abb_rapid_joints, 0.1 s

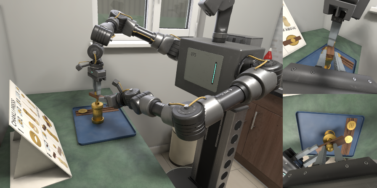R joints 118 34 -120 98 -73 20 -36, 548 -291 181, 1 0 -100, 13 -99 0, 24. L joints 73 3 -94 91 -7 -23 -102, 530 -244 157, 34 -89 -29, -93 -36 0, 23. Torso joints 669. Camera 867 647 577, -49 -78 -38, -86 51 5
T_ROB_R: MoveAbsJ [117.7,33.8,-120.1,98.0,-72.7,20.2,-35.9], vmax, fine, tool0;
T_ROB_R: g_MoveTo 23.5;
T_ROB_L: MoveAbsJ [72.9,2.9,-94.3,91.3,-6.7,-22.7,-102.1], vmax, fine, tool0;
T_ROB_L: g_MoveTo 23.0;
Set_torso [668.8];

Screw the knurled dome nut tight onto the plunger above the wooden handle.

T_ROB_R: MoveAbsJ [116.9,33.7,-120.1,97.5,-72.7,20.1,-1.8], vmax, fine, tool0;
T_ROB_R: g_MoveTo 13.7;
T_ROB_L: MoveAbsJ [72.9,2.6,-94.3,90.7,-6.8,-22.4,-102.0], vmax, fine, tool0;
T_ROB_L: g_MoveTo 13.2;
